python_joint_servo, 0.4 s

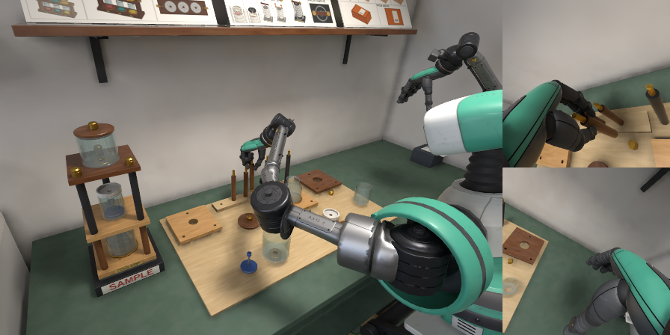R joints 132 71 -66 106 -93 111 -139, 438 -340 414, 0 0 -100, 98 -18 0, 96, tips 15 -12 123, 21 106 124, 4 106 125, -13 107 122, -28 104 102. L joints 95 25 -66 75 39 -92 65, 701 152 180, 7 3 -100, -90 -43 -7, 11, tips 15 -34 124, 24 -59 125, 6 -60 125, -10 -41 58, -22 -41 52. Torso joints 168. Base. Camera -79 665 660, 74 -48 -46, -54 -84 2
right.servo_j([2.307, 1.244, -1.149, 1.852, -1.622, 1.939, -2.424])
right.gripper.move(0.096)
right.move_thumb(0.015, -0.012, 0.123)
right.move_index(0.021, 0.106, 0.124)
right.move_middle(0.004, 0.106, 0.125)
right.move_ring(-0.013, 0.107, 0.122)
right.move_little(-0.028, 0.104, 0.102)
left.servo_j([1.662, 0.441, -1.155, 1.305, 0.677, -1.598, 1.127])
left.gripper.move(0.011)
left.move_thumb(0.015, -0.034, 0.124)
left.move_index(0.024, -0.059, 0.125)
left.move_middle(0.006, -0.060, 0.125)
left.move_ring(-0.010, -0.041, 0.058)
left.move_little(-0.022, -0.041, 0.052)
torso.move(0.168)
base.move(0.000, 0.000, 0.000)

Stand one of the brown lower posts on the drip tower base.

left.servo_j([1.691, 0.128, -1.189, 1.103, 0.573, -1.755, 1.365])
left.gripper.move(0.000)
left.move_thumb(0.015, -0.043, 0.121)
left.move_index(0.023, -0.056, 0.124)
left.move_middle(0.006, -0.055, 0.123)
left.move_ring(-0.011, -0.043, 0.056)
left.move_little(-0.022, -0.041, 0.051)
